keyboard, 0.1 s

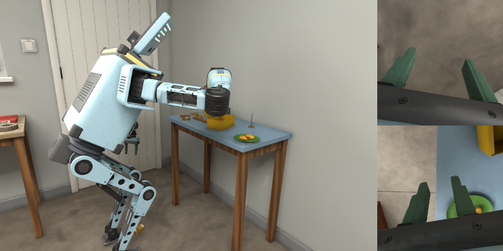R 146 272 1169, 0 100 0, 66 0 75, 32. L -431 661 1556, -7 98 -21, -97 -2 24, 67. Base. Camera 1140, 0 28 96, 100 0 0

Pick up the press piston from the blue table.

B 4 -1 0.0
